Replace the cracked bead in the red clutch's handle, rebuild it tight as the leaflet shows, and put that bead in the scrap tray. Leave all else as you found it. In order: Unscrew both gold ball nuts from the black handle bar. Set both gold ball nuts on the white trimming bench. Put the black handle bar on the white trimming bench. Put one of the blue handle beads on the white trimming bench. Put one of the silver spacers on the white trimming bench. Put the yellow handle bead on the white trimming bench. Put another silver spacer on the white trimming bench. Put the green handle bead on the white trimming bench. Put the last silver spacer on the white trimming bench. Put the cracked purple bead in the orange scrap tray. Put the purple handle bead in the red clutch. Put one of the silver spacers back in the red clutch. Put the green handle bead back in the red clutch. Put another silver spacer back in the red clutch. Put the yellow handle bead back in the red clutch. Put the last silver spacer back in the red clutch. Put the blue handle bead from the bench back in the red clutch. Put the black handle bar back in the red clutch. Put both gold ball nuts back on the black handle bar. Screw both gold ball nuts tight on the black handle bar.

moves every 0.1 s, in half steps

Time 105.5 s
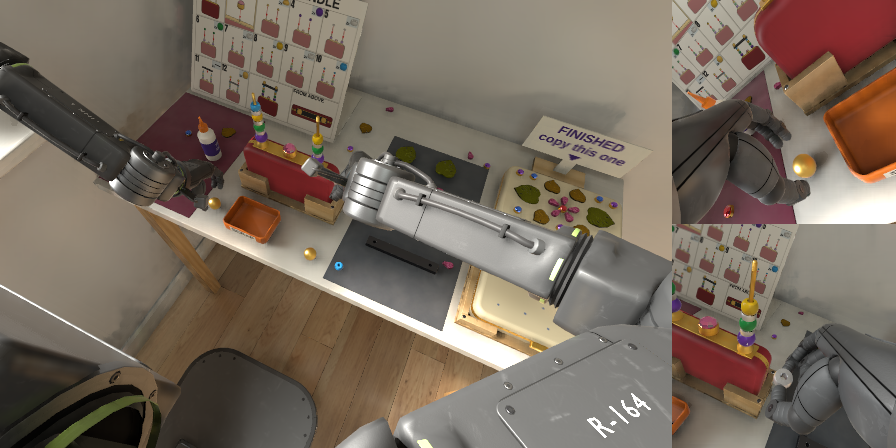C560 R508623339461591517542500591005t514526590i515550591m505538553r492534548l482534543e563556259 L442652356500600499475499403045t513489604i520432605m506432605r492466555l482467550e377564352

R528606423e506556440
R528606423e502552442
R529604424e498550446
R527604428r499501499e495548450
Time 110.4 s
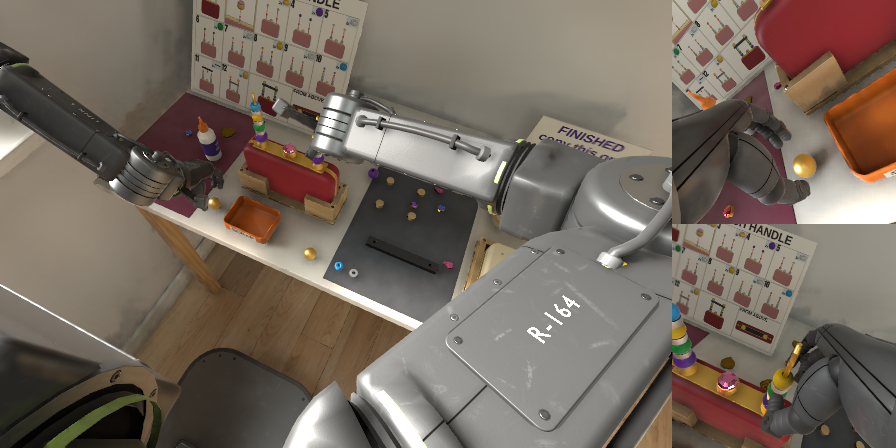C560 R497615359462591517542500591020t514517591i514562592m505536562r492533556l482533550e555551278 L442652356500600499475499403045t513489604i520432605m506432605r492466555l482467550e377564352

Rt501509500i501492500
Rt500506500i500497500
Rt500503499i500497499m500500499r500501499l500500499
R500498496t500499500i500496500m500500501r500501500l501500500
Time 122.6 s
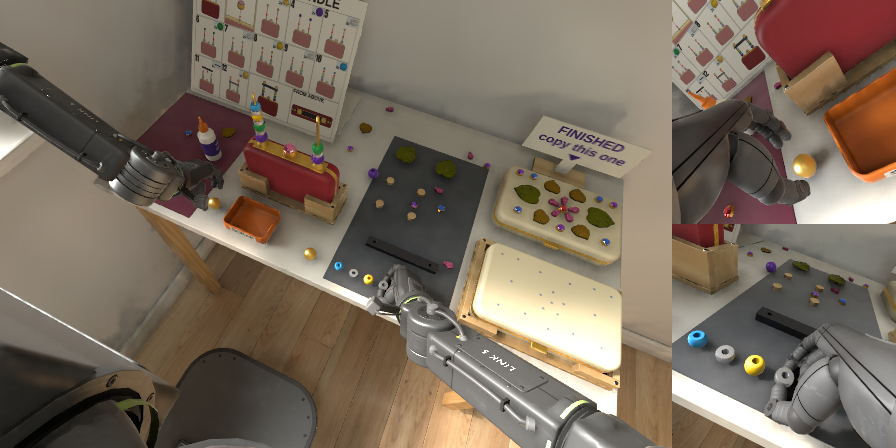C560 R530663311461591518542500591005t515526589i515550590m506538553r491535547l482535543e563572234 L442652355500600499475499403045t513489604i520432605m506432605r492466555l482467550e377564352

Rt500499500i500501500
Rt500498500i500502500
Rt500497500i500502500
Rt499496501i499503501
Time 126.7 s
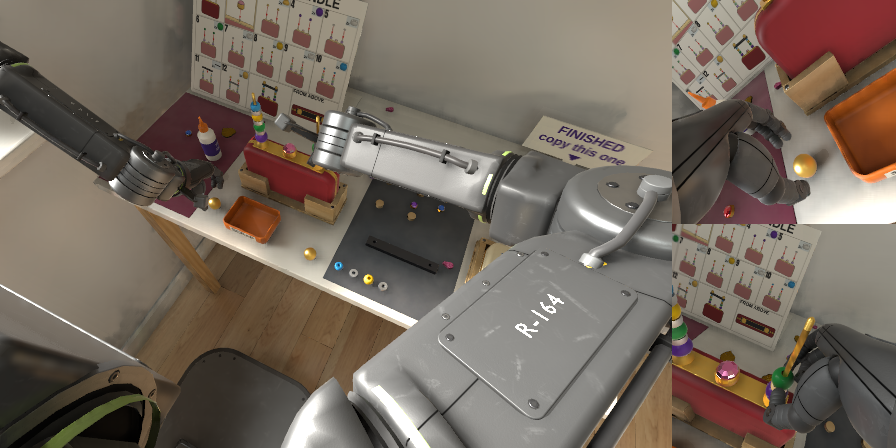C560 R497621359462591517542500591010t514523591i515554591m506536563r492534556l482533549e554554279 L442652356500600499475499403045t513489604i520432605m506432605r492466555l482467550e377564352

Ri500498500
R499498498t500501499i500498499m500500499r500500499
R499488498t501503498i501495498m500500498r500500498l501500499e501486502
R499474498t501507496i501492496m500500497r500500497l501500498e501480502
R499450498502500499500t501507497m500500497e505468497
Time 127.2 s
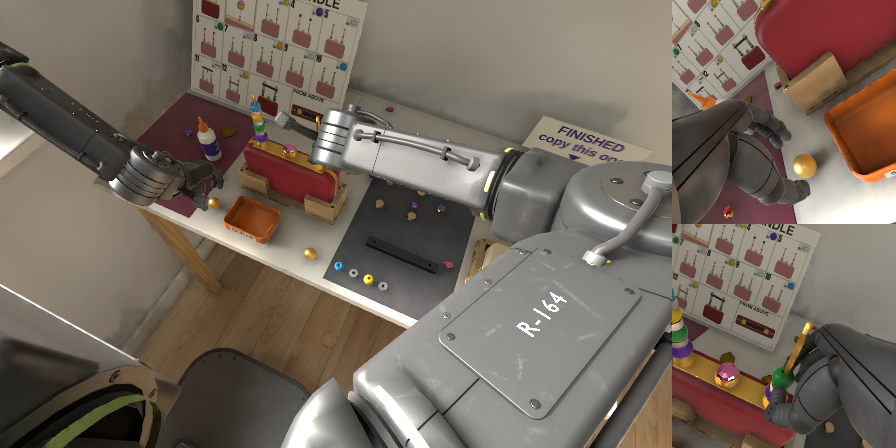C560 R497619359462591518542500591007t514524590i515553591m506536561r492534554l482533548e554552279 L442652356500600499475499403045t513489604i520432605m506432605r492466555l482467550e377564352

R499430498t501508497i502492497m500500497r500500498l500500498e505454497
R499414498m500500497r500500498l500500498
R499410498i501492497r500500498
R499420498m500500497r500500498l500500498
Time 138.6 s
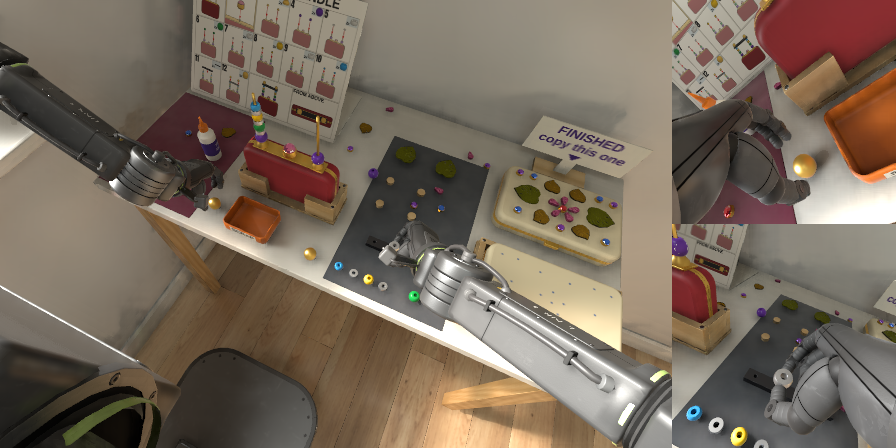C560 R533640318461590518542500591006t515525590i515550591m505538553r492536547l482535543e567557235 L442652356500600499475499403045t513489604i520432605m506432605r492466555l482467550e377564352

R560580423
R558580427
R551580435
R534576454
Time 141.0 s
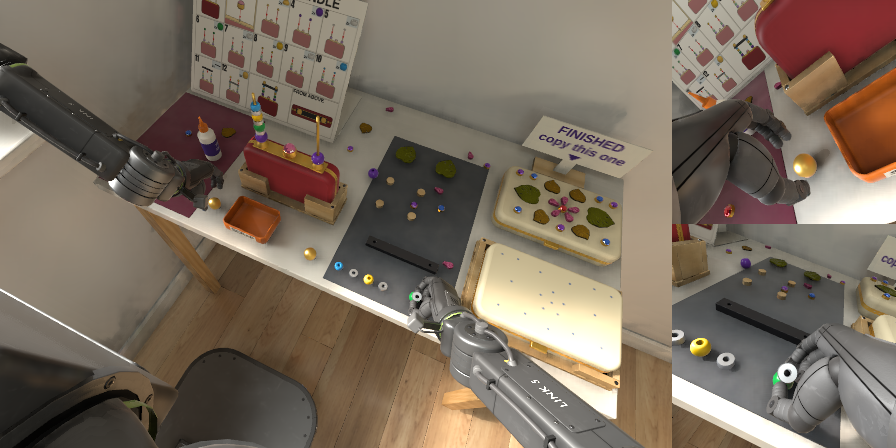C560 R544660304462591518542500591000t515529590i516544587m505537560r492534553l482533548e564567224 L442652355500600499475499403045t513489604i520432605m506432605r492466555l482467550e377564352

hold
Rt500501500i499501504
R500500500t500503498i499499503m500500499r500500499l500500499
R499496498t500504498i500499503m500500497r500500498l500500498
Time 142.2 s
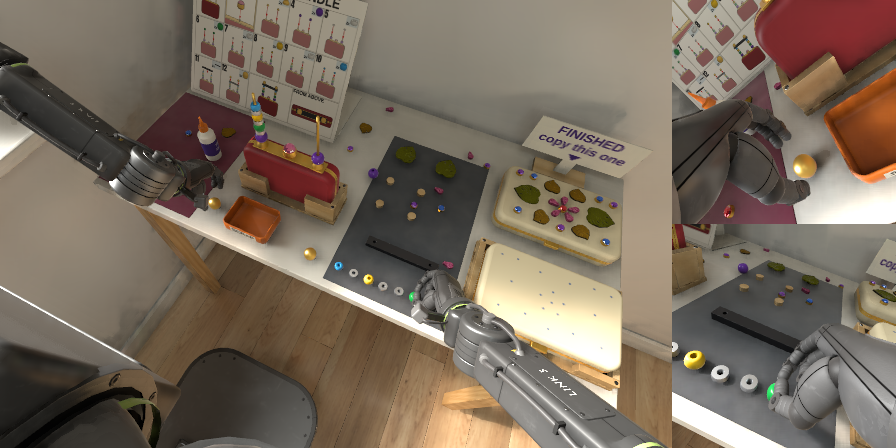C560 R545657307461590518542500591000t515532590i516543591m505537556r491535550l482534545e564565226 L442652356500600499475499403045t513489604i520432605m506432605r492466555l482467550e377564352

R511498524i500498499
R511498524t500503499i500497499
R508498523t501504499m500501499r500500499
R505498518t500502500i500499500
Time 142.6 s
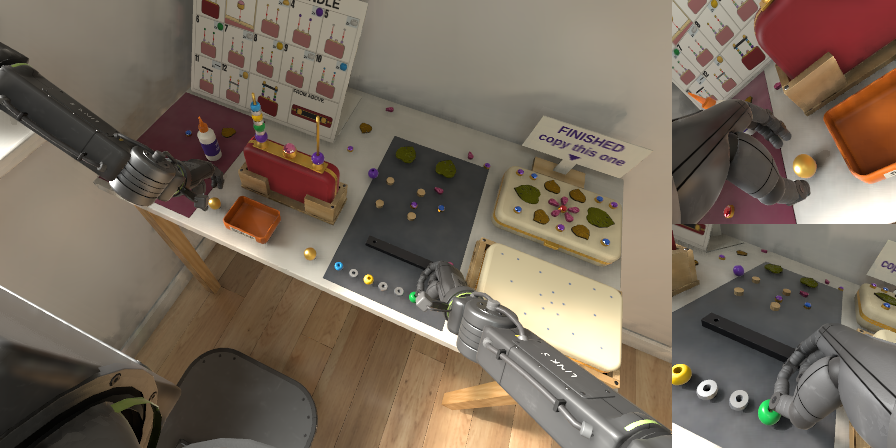C560 R547657311461590518542500591000t515533590i516542591m506537556r491535549l482534545e565565229 L442652356500600499475499403045t513489604i520432605m506432605r492466555l482467550e377564352

Ri500498499m500500501r500500501
Rt500502499r500500501
R498500501l500499501
hold
hold
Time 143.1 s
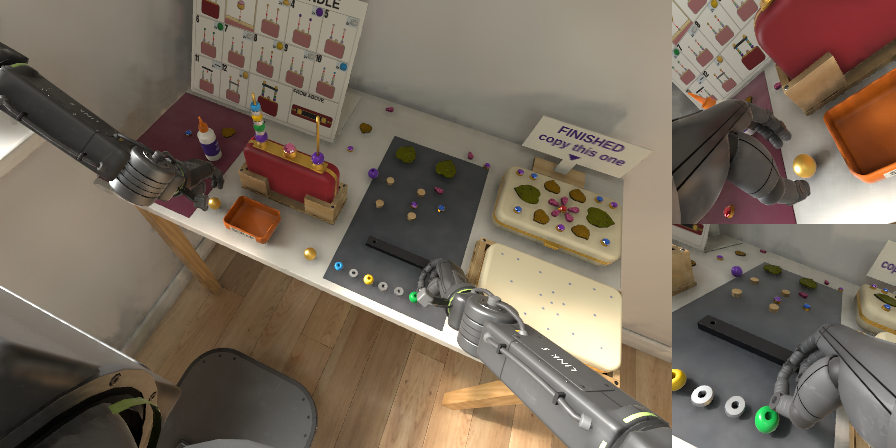C560 R548657312461591518542500591000t514533590i516542591m506537557r491535550l482533546e565566231 L442652355500600499475499403045t513489604i520432605m506432605r492466555l482467550e377564352

R499480498
R499462498t500498500i500503500m500500501r500499501l501500501
R499450498t499489502i498514501m500499503r500500502
R497452499t498481501i497523500m500500504l500500501
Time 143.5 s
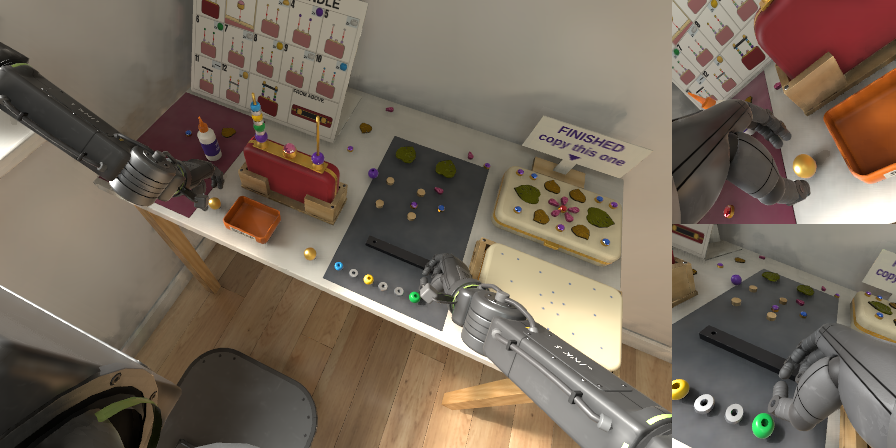C560 R548651312462591518542500591004t514527591i515551592m506536559r491535552l482533547e566562230 L442652356500600499475499403045t513489604i520432605m506432605r492466555l482467550e377564352

R497468499t498481501i497521500m500500504r500500502l500500501
Rt499487500l500500501
Rt500494499r500500502l500500501
Rt500498499l500500501
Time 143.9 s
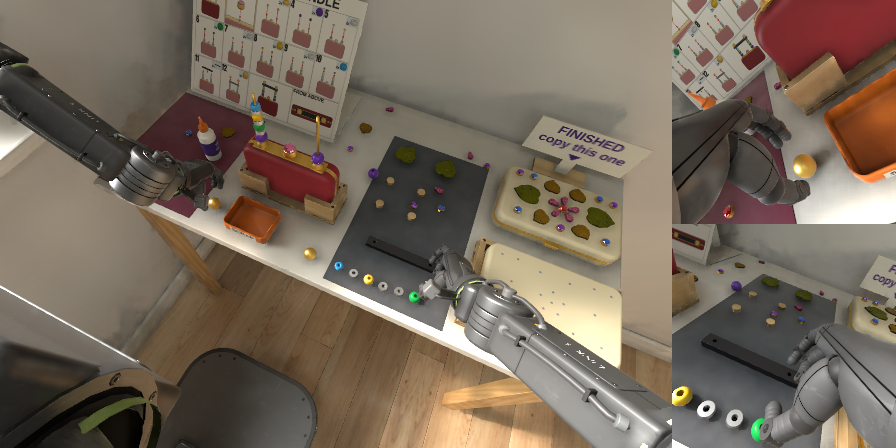C560 R548648312462591518542500591028t513511591i513567591m506536562r492535554l482533548e566558229 L442652356500600499475499403045t513489604i520432605m506432605r492466555l482467550e377564352

Rl500500501
Rr500500501l501500501
hold
Rt501500500r500499501l501500501
R497498499
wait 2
R497498499t500500501i500501502m500500501
Rt501497506i501506508m499501510
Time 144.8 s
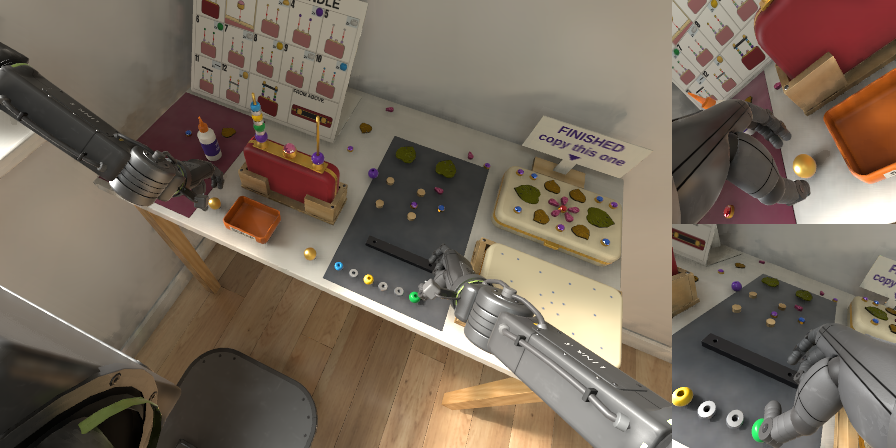C560 R548648312461591518542500591029t513511591i513568593m506536563r492534555l482533550e566558229 L442652356500600499475499403045t513489604i520432605m506432605r492466555l482467550e377564352

Rt501490511i502514512m498509527
Rt500483511i504518510m499533539
Rt501483506i505511505m500550531
Rt499490502i505504501m502541515
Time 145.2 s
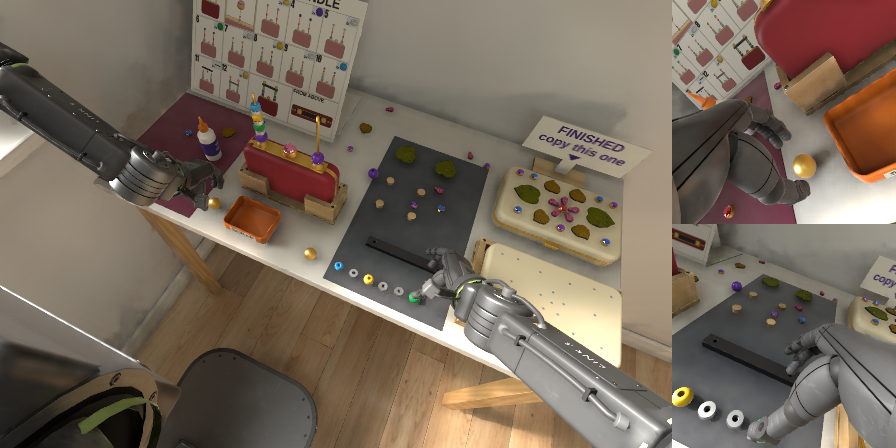C560 R548648312461591518542500591076t514493604i517587605m504575605r492534555l482533550e566558229 L442652356500600499475499403045t513489604i520432605m506432605r492466555l482467550e377564352

Rt499495500i503502500m502524502
hold
hold
R484490513t499502501i500498501m500499500
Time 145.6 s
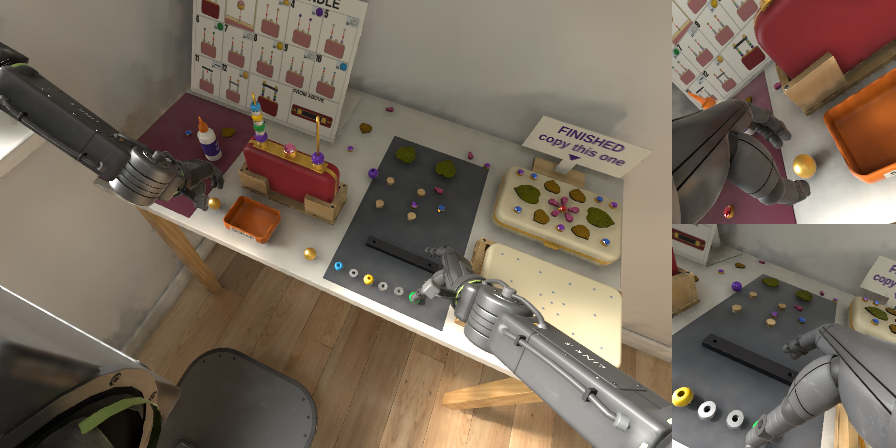C560 R548648312461591518542500591080t513490603i519588605m506589605r492534555l482533550e566558229 L442652356500600499475499403045t513489604i520432605m506432605r492466555l482467550e377564352

R470482528t500507501i500493501m500492500
R447468550t500512501i500488501m500488500
R430460564t500511501i501489500m500488500
R419450577i501491499m500488500e500486578
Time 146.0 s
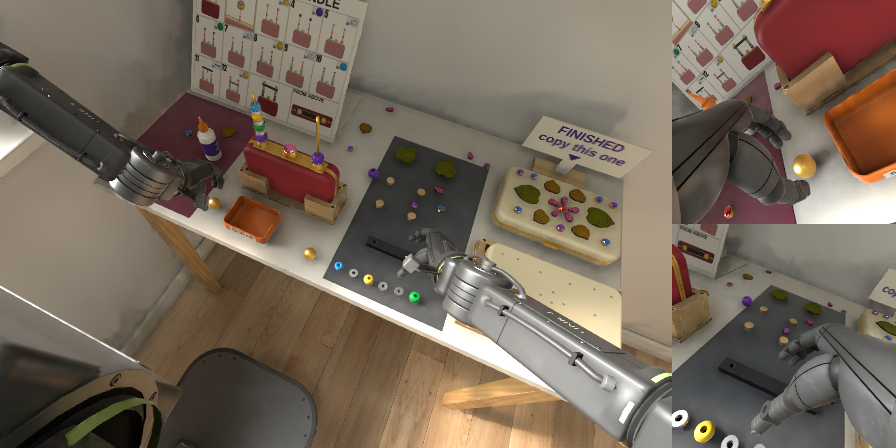C560 R539643321461591518542500591061t513502606i520575606m506576605r492534555l482533550e567557235 L442652356500600499475499403045t513489604i520432605m506432605r492466555l482467550e377564352

R413448582t500504499i500491500m500488500e495486590
R411446583t500504498i500490500m500490500e491484594
R411446583t500507499i500495500m500495500e484484598
R411446583t500510500i500496500m500497500e479480598
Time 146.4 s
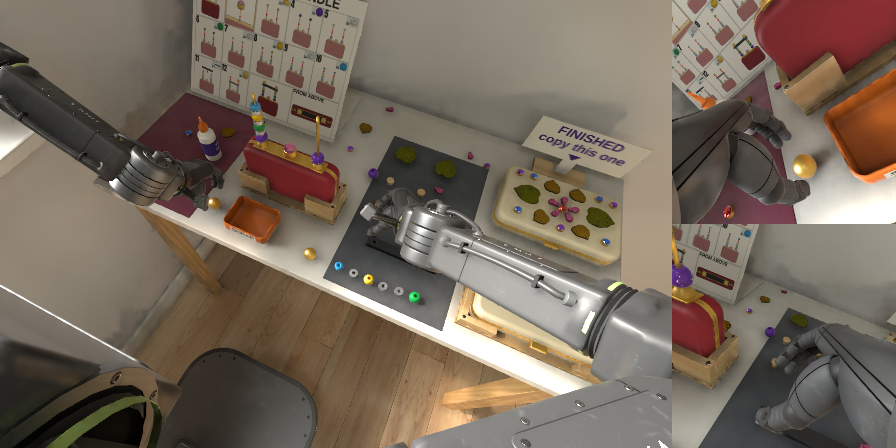C560 R524634336462591518542500591044t513508604i520565606m505565605r492534555l482533550e566555251 L442652356500600499475499403045t513489604i520432605m506432605r492466555l482467550e377564352

R411446583t500503500i500497499m500497499
R411446583t500501500i500499500m500499500
R413448582t499500500i500499500
R416460572t500507500i500497500m500497500r500500499e456484590
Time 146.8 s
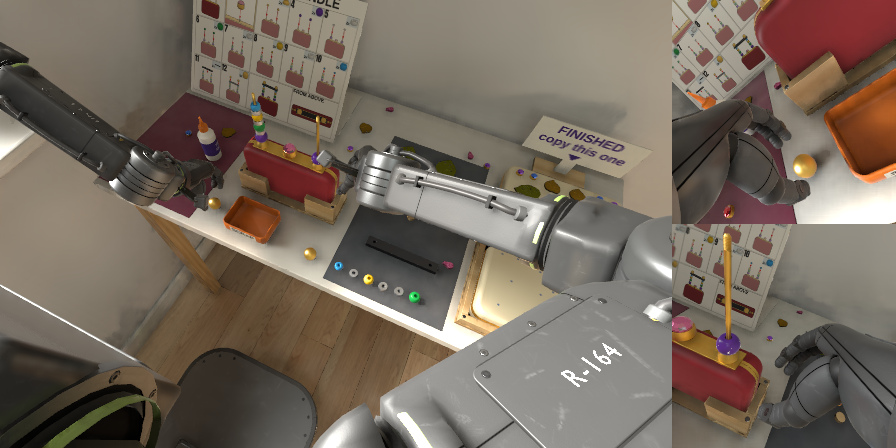C560 R509625351461591517542500591039t513511605i520563605m506564605r492534555l482533550e560552268 L442652356500600499475499403045t513489604i520432605m506432605r492466555l482467550e377564352

R425474558t500502500i500501500m499500500r500500501
R435490540t500502500i500501500m500501500r500500501
R448500526
R466502512
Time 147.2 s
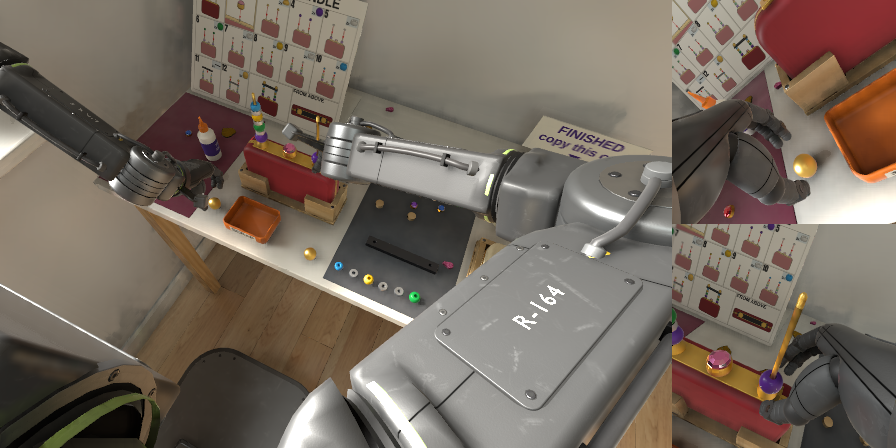C560 R499624358462591517542500591037t513514605i520564605m505564605r492534556l482533550e554551279 L442652356500600499475499403045t513489604i520432605m506432605r492466555l482467550e377564352

Rr500500499
R496498500
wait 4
R501500497
hold
hold
R502500495t500506500i500494500m500494500
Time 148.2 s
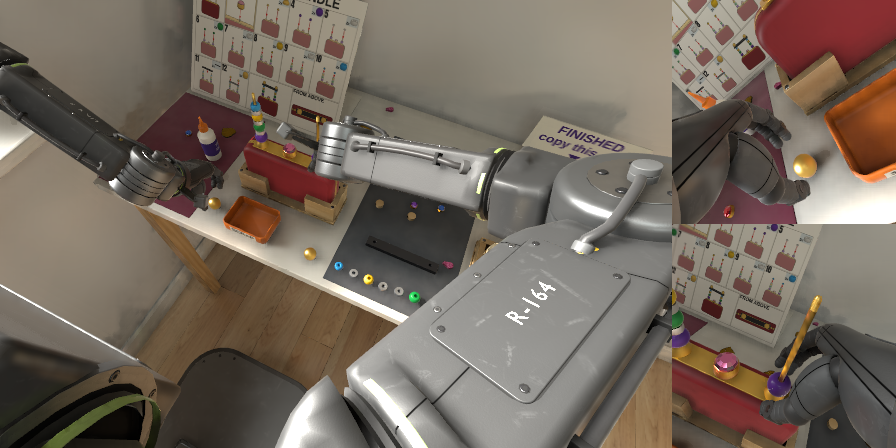C560 R498624359462591518542500591037t513514605i520564605m505564605r492534555l482533550e553552281 L442652356500600499475499403045t513489604i520432605m506432605r492466555l482467550e377564352

R503500494t500511500i500490500m500489500
Rt500505499i500498499m500498499
Rt500501500i500499500m500499500
Rt500503500i500497500m500497500
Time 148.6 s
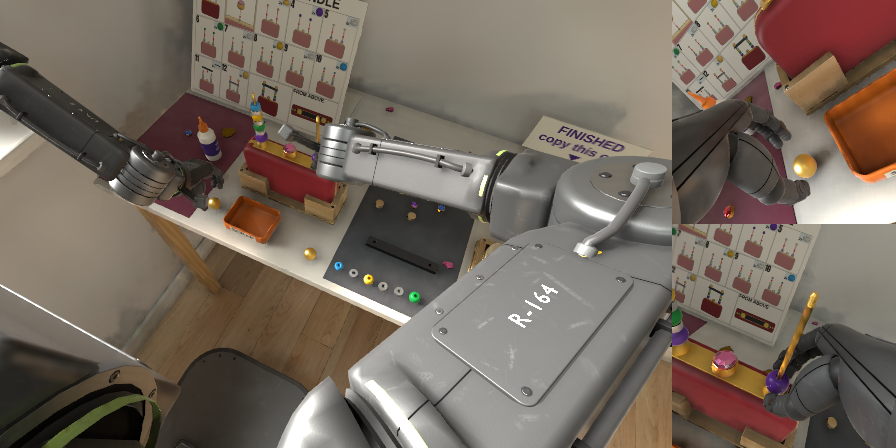C560 R498624358462591518542500591024t513521604i520558605m505558605r492534555l482533550e553552280 L442652356500600499475499403045t513489604i520432605m506432605r492466555l482467550e377564352

Rt500505499i500496500m500496500
Rt500501500i500499500m500498500
Rt500501500i500499500m500499500
Rt501506499i499496499m500497499r500500499l500500499
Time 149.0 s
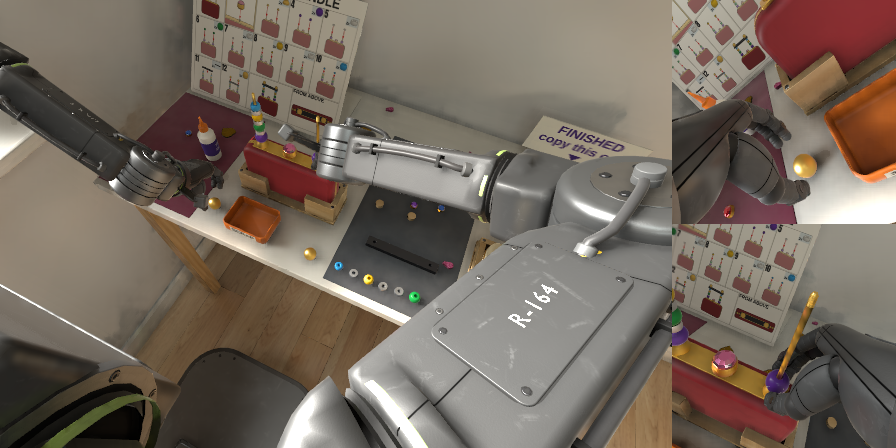C560 R498624358462591518542500591020t512523604i520556605m505555605r492534555l482533550e553552280 L442652356500600499475499403045t513489604i520432605m506432605r492466555l482467550e377564352

R501496497t501512497i499494498m500495498r500500497l500500498
R501488497t501513496i499493498m500494498
R501474497t501513496i499493498l500500498
R499450498t501509498i499494499m499496499r500500498l501500498e501462502
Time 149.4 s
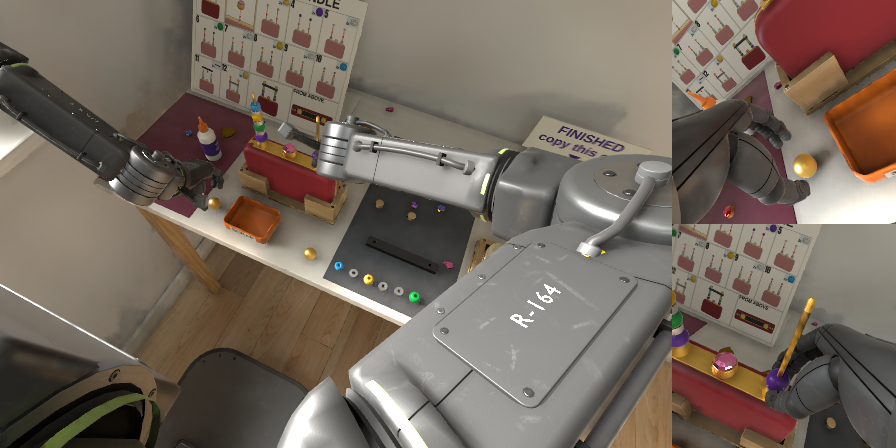C560 R498623358462591518542500591016t513526604i520555605m506553605r492534553l482533548e554552280 L442652356500600499475499403045t513489604i520432605m506432605r492466555l482467550e377564352

R499430498r500500498e503448498 Le503500501
R499416498r500500498l500500498e503438496
R498412497m500497499r500500498l500500498
R499410498t500510497r500500498
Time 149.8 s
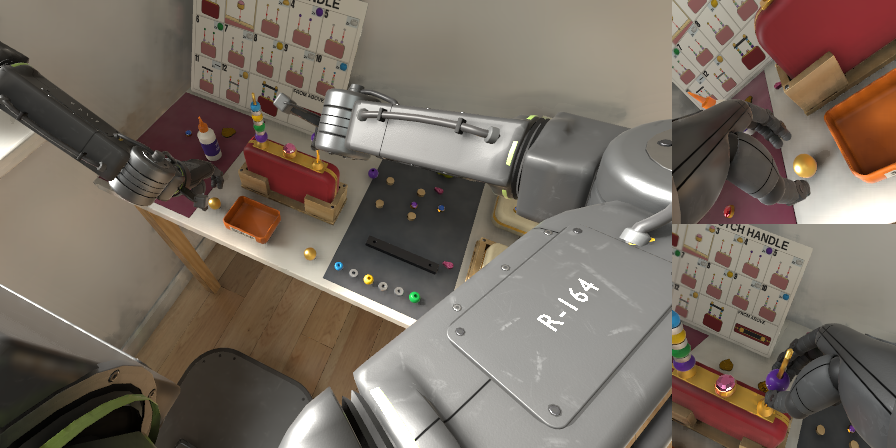C560 R498610358462591518542500591016t513525604i520555605m505553605r492533550l482533545e554542279 L442652356500600499475499403045t513489604i520432605m506432605r492466555l482467550e377564352

R500414496t500508498r500501498l500501498
R501424497m500498499
R500436496i499495499r500501499e499456489
R505454484499494498500t501507498r500501499l500501499
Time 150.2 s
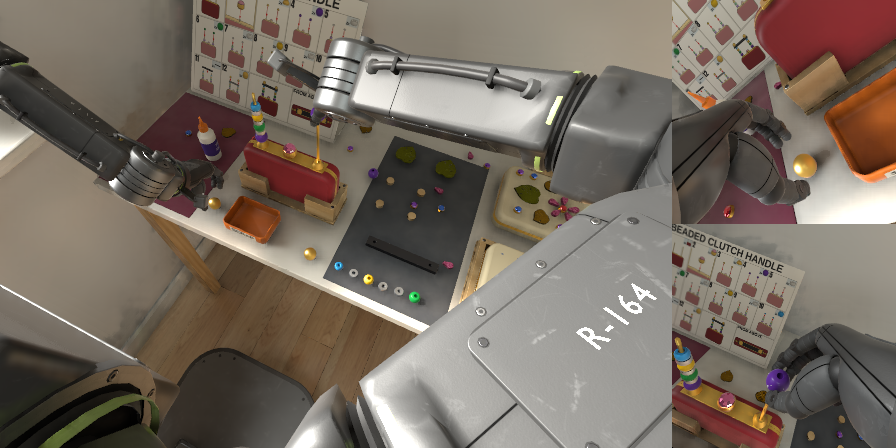C560 R498596358462591518542500591016t512525604i520555606m505553605r492534548l482534543e555534276 L442652356500600499475499403045t513489604i520432605m506432605r492466555l482467550e377564352

R503470469501488497500
R485488453502476495500
R465502444501466493500r499501499
R449520448501460493500t501508498i499494498
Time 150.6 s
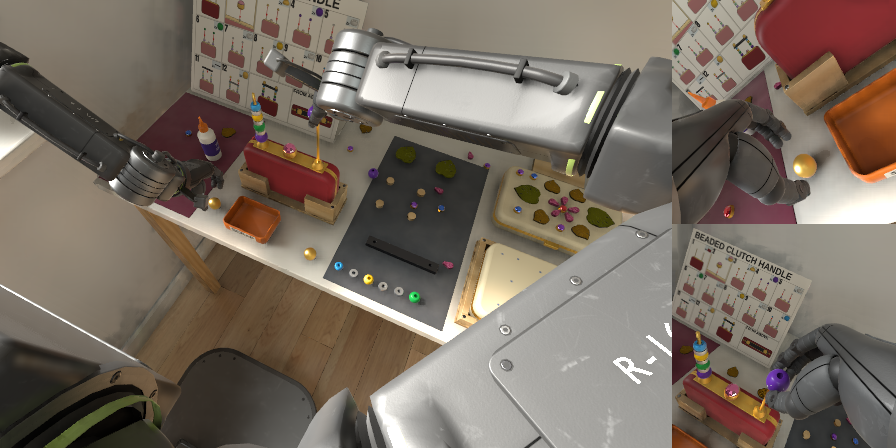C560 R496593351462592514531498595016t512525604i520555606m505553605r492535547l482535543e557531272 L442652356500600499475499403045t513489604i520432605m506432605r492466555l482467550e377564352

R443538459501458493500t501510497i499493498m500496499e493508516
R443558472500456491500t501512497
R446570482501456490500t501509497i499494498m500497499
R450578489501456490500t501510497
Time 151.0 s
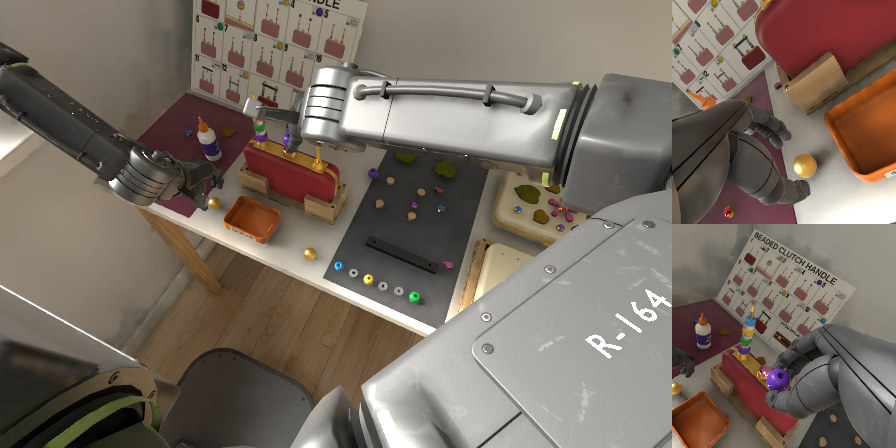C560 R487602346465594505506497600016t512526604i520555605m505553605r491536547l482535543e555533276 L442652356500600499475499403045t513489604i520432605m506432605r492466555l482467550e377564352

R452582492502456492500t501511497i499493498m500496498
R452584492502456492500t501513496i499492498m500495498
R450586493502456492500e461532554
R451586495501456490500t502513496i499491498
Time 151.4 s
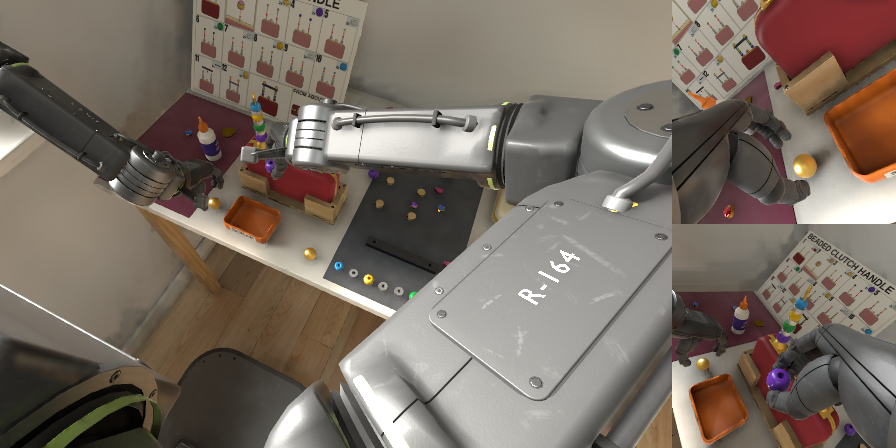C560 R480615345469595498483497598015t511526604i520555605m505553605r491536547l482535543e550540284 L442652356500600499475499403045t513489604i520432605m506432605r492466555l482467550e377564352

R451586495501456490500
R451584495501456490500
R450584493502456492500
R453584494502458492500
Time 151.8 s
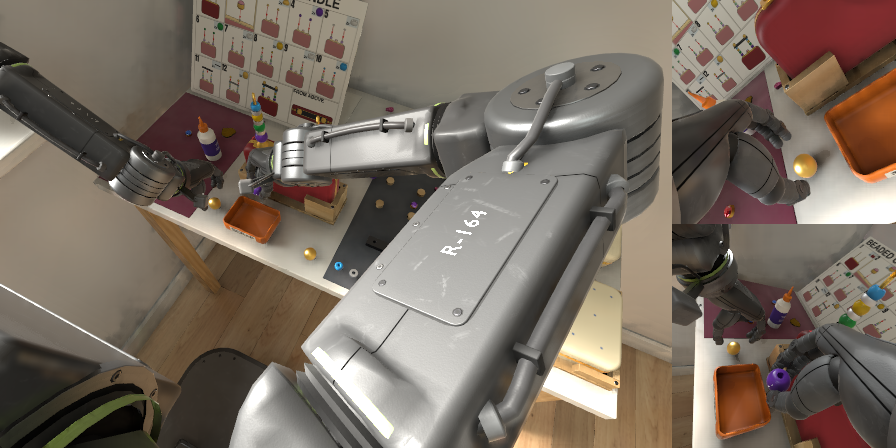C560 R470632344477597490454498589015t511526604i521554606m505553605r491536547l482535543e541544294 L442652356500600499475499403045t513489604i520432605m506432605r492466555l482467550e377564352

R455582493502460492500t502512497i498493498
R465576494501468493500t502511497m500496499
R477564495502478495500
R489540497t502510497m500497499
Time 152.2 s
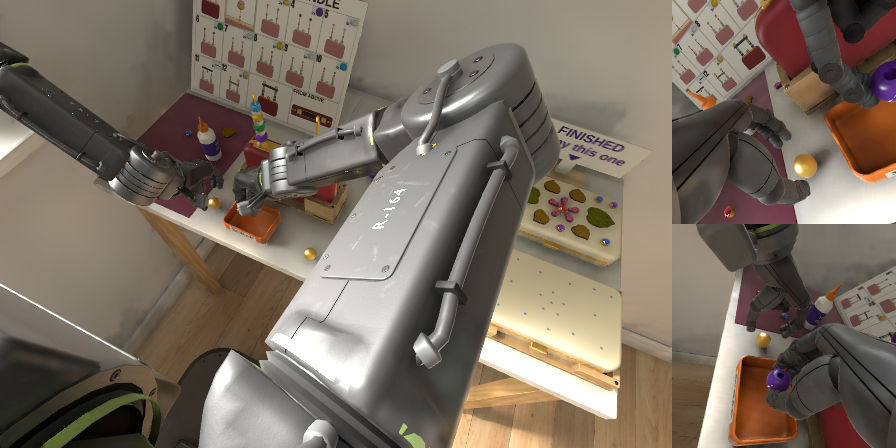C560 R464645343483598486437500577015t512526604i520554606m505553605r491536547l482535543e530550302 L442652356500600499475499403045t513489604i520432605m506432605r492466555l482467550e377564352

R495518496t502509498i499494498
Rt502507498i499495498m500498499
Rt501505499m501499500l500500501
R501500497t501506499r500500501
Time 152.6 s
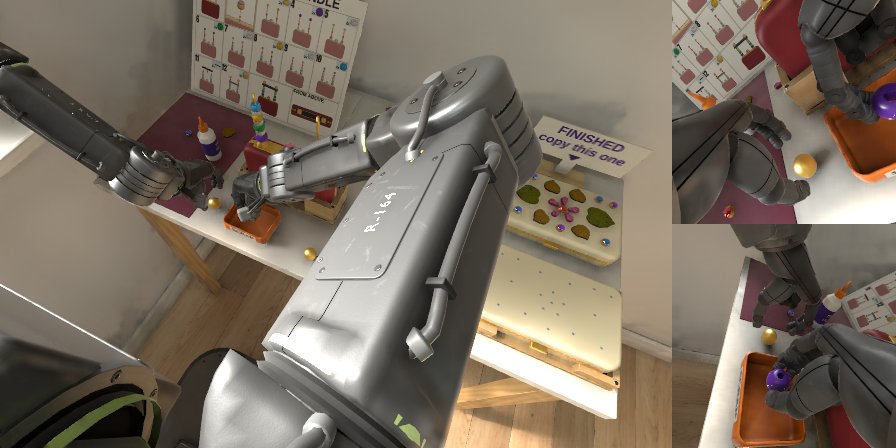C560 R463648343484598487435500576016t512525604i520555605m505553605r491536547l482535543e529552302 L442652356500600499475499403045t513489604i520432605m506432605r492466555l482467550e377564352

Rt501509498i499494499m500498499
R501502497503498496500t501510497m500497498
R499504498507496492500m500497499r500500499l501500499
R499508498513492486500t501508498m500498499
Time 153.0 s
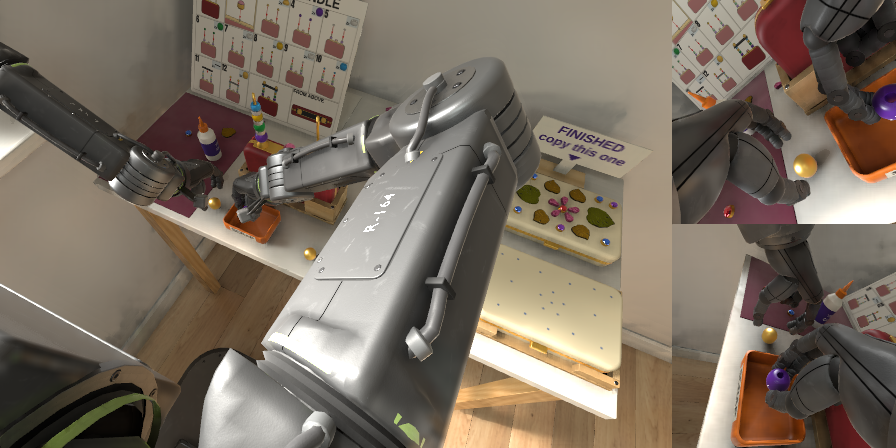C560 R464648343486598488435500576016t512526604i520555606m505553605r491536548l481535543e529552302 L442652356500600499475499403045t513489604i520432605m506432605r492466555l482467550e377564352

R496512497517490481500
R496518497519488480500
R497524499518490483500
R499530498512494489500t501507498e503544489
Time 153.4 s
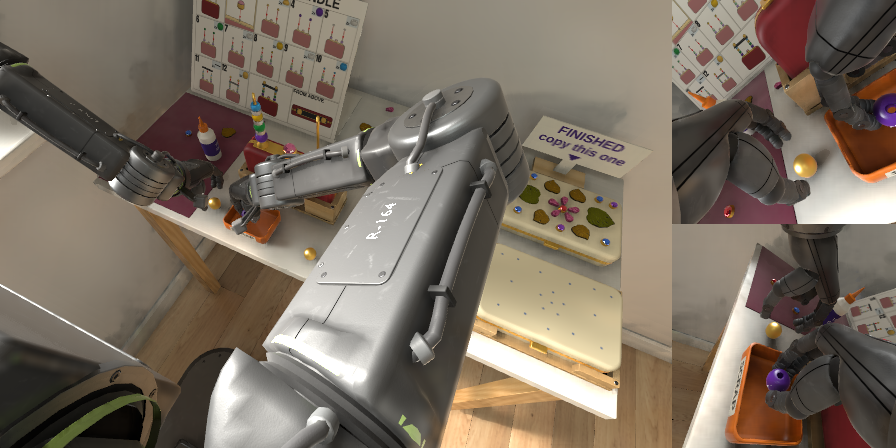C560 R463651344496600496431500572016t512525604i520555606m505553605r491536547l482535543e529557302 L442652356500600499475499403045t513489604i520432605m506432605r492466555l482467550e377564352

R501536497e504552486
R501536497m500498500e503552485
R501532497502500499500t501508498
R501522497t501509498i499494498m500497499
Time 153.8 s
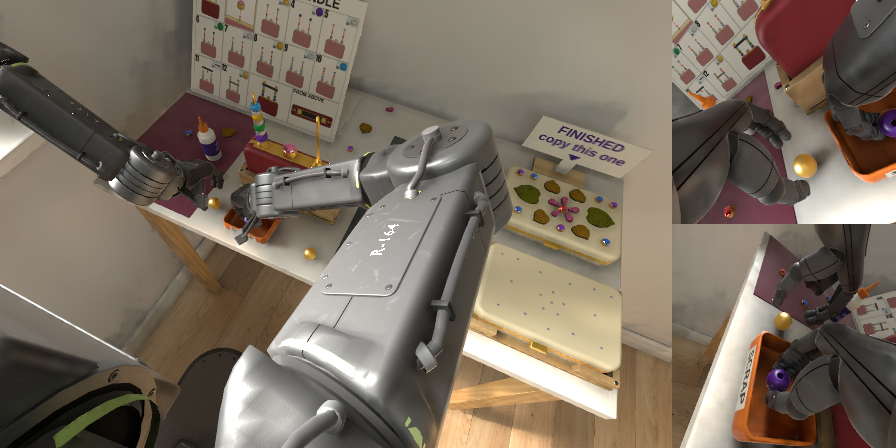C560 R463658344500600500429500571016t512525604i520555606m505553605r491536547l482535543e529565299 L442652356500600499475499403045t513489604i520432605m506432605r492466555l482467550e377564352

Rt501508498r500501500
Rt501508498
Rt501504499i500498500m500498500
hold
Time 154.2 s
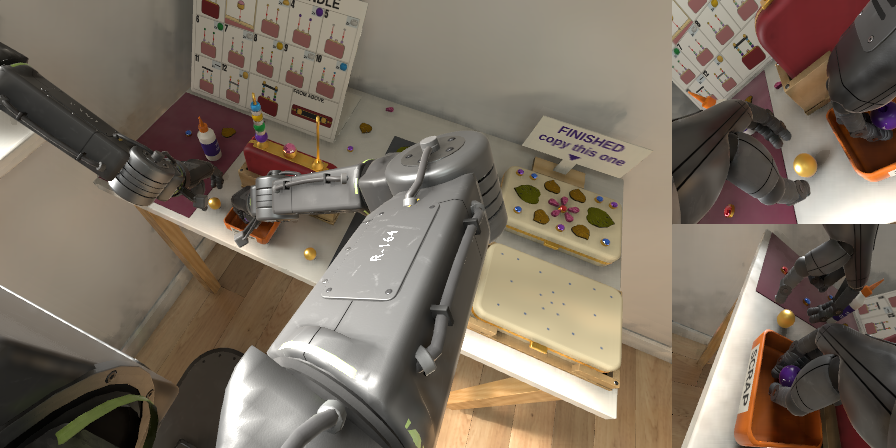C560 R463659344500600500429500571004t513533602i519549604m505550604r491536547l482535543e529567299 L442652356500600499475499403045t513489604i520432605m506432605r492466555l482467550e377564352

Rt500501500
Rt500499501i500501501m500501500
Rt499495501i501504500m500504500r500500501l500499501
Rt499488502i501509501m500509501r500498505l500499503e501506497
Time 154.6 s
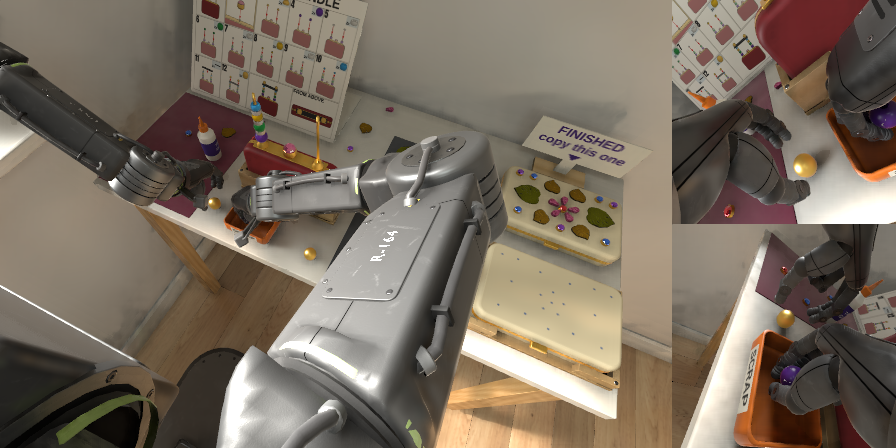C560 R463659344500600500429500571005t513532603i519549604m505551604r491536547l482535543e529567299 L442652356500600499475499403045t513489604i520432605m506432605r492466555l482467550e377564352

Rt499484502i501513501m500511501r500497506l501498506
Rt500484502i500512501m500510501r500498506l500499504
Rt500486501i500510501m500508501
Rt500488500i500507500m500506500l500500501
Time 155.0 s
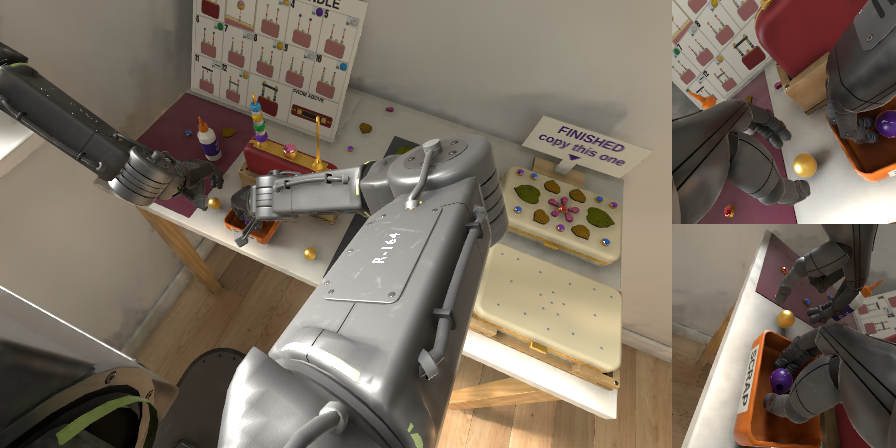C560 R463659344500600500429500571029t513520604i520562605m505562605r492533554l482533548e530567298 L442652356500600499475499403045t513489604i520432605m506432605r492466555l482467550e377564352

Rt500490500r500500501l501499502
Rt500493500
Rt500499501
Rt500509500i500497500m500497500l500501500e503508496
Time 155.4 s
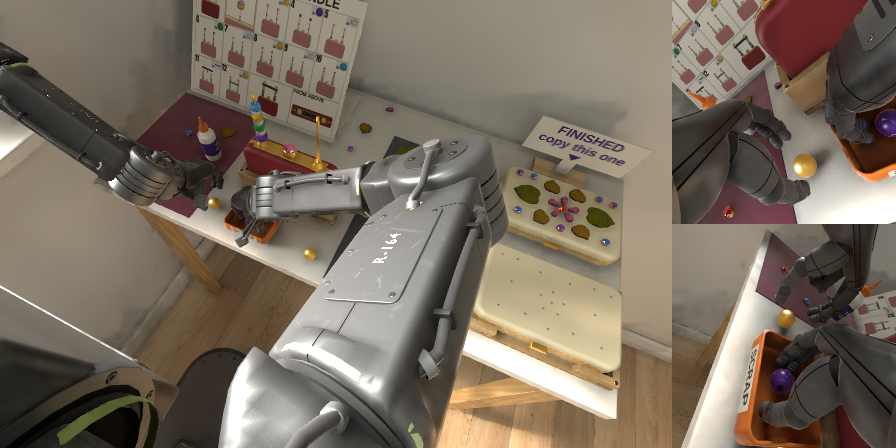C560 R463659344500600500429500571039t513513604i520565605m505565605r492533555l482532550e530567298 L442652356500600499475499403045t513489604i520432605m506432605r492466555l482467550e377564352

Rt501516498i500494500m500494499r500500498l500500498
R501502497t501518497i499492500m500493499e507514492
R502488499t501515497i499494499m500494499r500500497l501500498e510504492
R501472497t499491501i500502500m500503501r500500502l500500501e513490495
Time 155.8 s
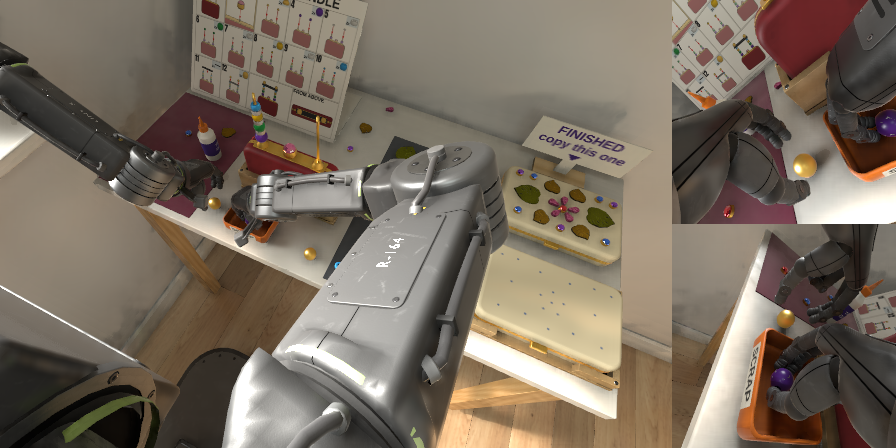C560 R463658344500600500429500571017t514529602i519558605m505558604r492533553l482532548e531569297 L442652356500600499475499403045t513489604i520432605m506432605r492466555l482467550e377564352

R501454497i501505501r500500502e515472498
R500444496t499487502e514460504
R501446497t500495501i500501501l500500501e510458506
R499456498e507464505
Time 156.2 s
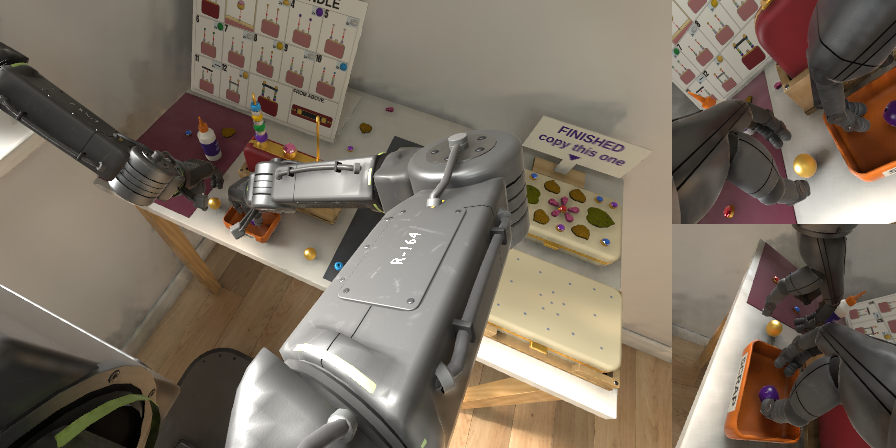C560 R463650344500600500429500571035t512515604i520563606m505563605r492533555l482532549e534563297 L442652356500600499475499403045t513489604i520432605m506432605r492466555l482467550e377564352

R499472498t500501500e504478503
Ri500500499e501488502
hold
R501498497
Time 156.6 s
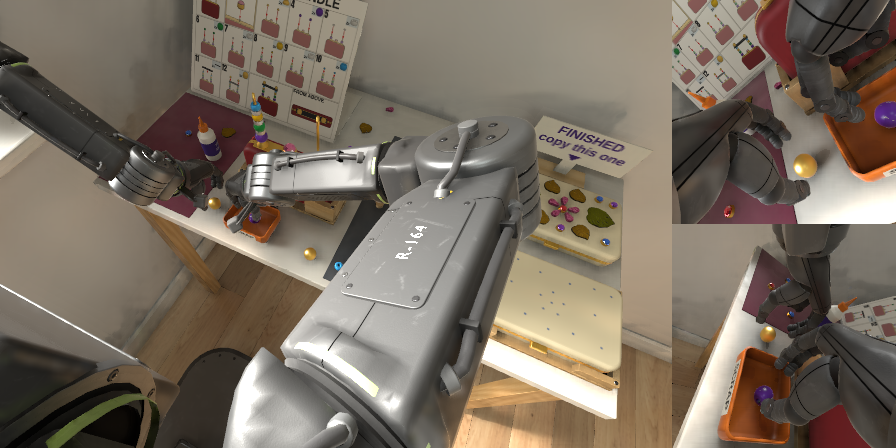C560 R463647344500600500429500571034t512516604i520562605m505563605r492533555l482532549e534561297 L442652356500600499475499403045t513489604i520432605m506432605r492466555l482467550e377564352

hold
hold
hold
Rt500497501i500504502m500496499
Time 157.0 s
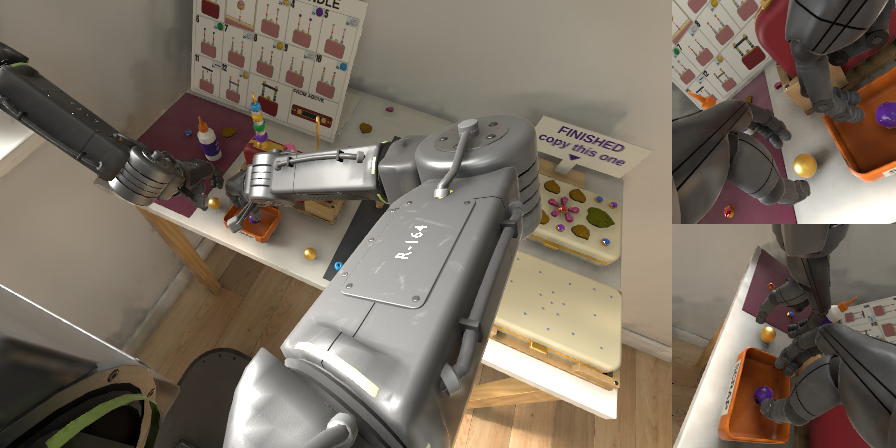C560 R463647344500600500429500571034t512516604i520563605m505563605r492533555l482532549e534560297 L442652356500600499475499403045t513489604i520432605m506432605r492466555l482467550e377564352

Rt500489501i498511502m499484489
Rt500482501i495520500m499478475
Rt500480499i495518498m500480463
Rt500485498i495512498m501489473
